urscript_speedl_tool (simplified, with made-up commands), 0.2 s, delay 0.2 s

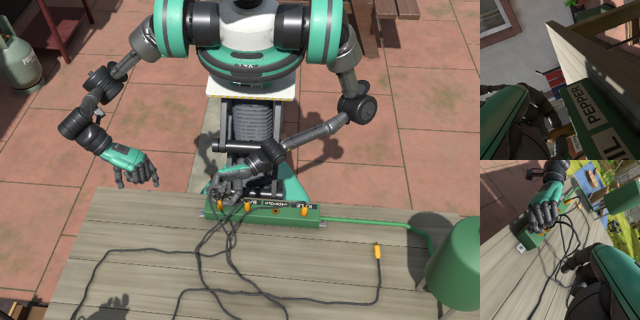R -301 857 624, 4 96 -29, 100 -4 0, 54, tips 15 0 124, 15 94 125, 6 44 74, -10 40 66, -21 39 60. L -99 972 624, -34 36 -87, 93 1 -36, 3, tips 17 -34 106, 18 -61 108, 7 -44 70, -10 -41 62, -21 -39 56. Base. Camera 1035, -3 78 63, 100 4 0

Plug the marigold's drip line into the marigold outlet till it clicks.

right: speedl(in_tool([0.000, 0.000, 0.000, 0.00, 0.00, 0.00]), a=5)
right: rq_move(109)
right: set_thumb([0.000, 0.000, 0.000])
right: set_index([0.000, 0.000, 0.000])
right: set_middle([0.000, 0.000, 0.000])
right: set_ring([0.000, 0.000, 0.000])
right: set_little([0.000, 0.000, 0.000])
left: speedl(in_tool([0.014, -0.015, -0.101, 0.00, 0.00, 0.00]), a=5)
left: rq_move(148)
left: set_thumb([-0.007, 0.046, 0.050])
left: set_index([-0.005, -0.047, 0.058])
left: set_middle([0.000, 0.000, 0.000])
left: set_ring([0.000, 0.000, 0.000])
left: set_little([-0.001, 0.000, 0.006])
set_base([0.000, 0.000, 0.00])
